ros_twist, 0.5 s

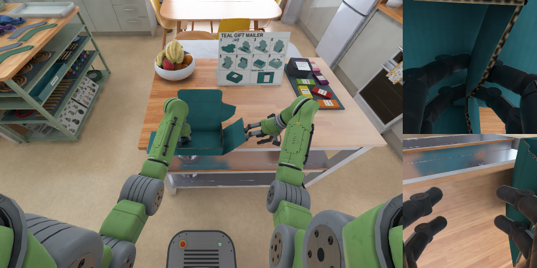R 538 -240 82, 14 44 -89, -2 90 44, 55, tips 18 -36 147, 18 35 146, -18 36 146, -18 -35 147. L 561 94 22, 10 0 -99, -1 100 0, 0, tips 17 7 144, 18 -5 143, -18 -6 143, -18 7 143. Base. Head 0 55. Camera 106 -1 728, 57 0 -82, 0 -100 0

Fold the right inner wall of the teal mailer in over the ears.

right_twist: {linear: {x: 0.001, y: 0.161, z: 0.042}, angular: {x: 0.02, y: 0.00, z: 0.00}}
right_gripper: {position: 0.056}
right_thumb: {thumb_x: 0.000, thumb_y: 0.000, thumb_z: 0.000}
right_index: {index_x: 0.000, index_y: 0.000, index_z: 0.000}
right_middle: {middle_x: 0.000, middle_y: 0.000, middle_z: 0.000}
right_ring: {ring_x: 0.000, ring_y: 0.000, ring_z: 0.000}
left_twist: {linear: {x: 0.000, y: 0.001, z: 0.000}, angular: {x: 0.00, y: 0.00, z: 0.00}}
left_gripper: {position: 0.000}
left_thumb: {thumb_x: 0.000, thumb_y: 0.000, thumb_z: 0.000}
left_index: {index_x: 0.000, index_y: 0.000, index_z: 0.000}
left_middle: {middle_x: 0.000, middle_y: 0.000, middle_z: 0.000}
left_ring: {ring_x: 0.000, ring_y: 0.000, ring_z: 0.000}
cmd_vel: {linear: {x: 0.000, y: 0.000}, angular: {z: 0.000}}
head: {pan: 0.00, tilt: 0.00}
